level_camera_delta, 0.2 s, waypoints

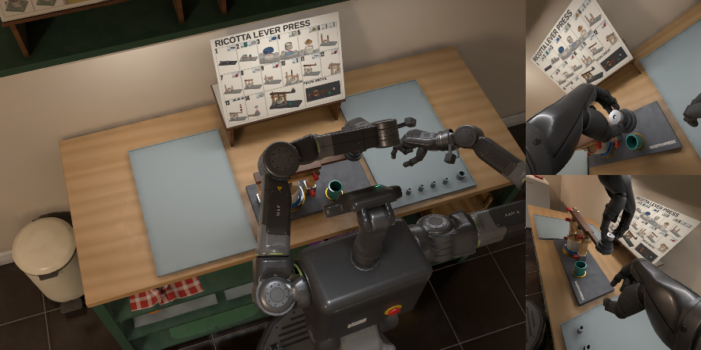R 443 1528 975, -36 93 -12, -82 -25 51, 15, tips 15 26 124, 15 69 125, 7 43 74, -10 41 66, -22 39 60. L 298 1468 991, -4 100 -2, 43 0 -90, 26, tips 15 -26 125, 24 -67 125, 6 -67 126, -10 -40 66, -21 -39 59. Base. Camera 1708, 1 86 51, 100 -1 0

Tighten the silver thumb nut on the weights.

R499500501500501500501t500500500i500500500m500500500r500500499l500500500 L499500500497576499483t500487496i499506499m500507497r500500498l500500499 B500500500
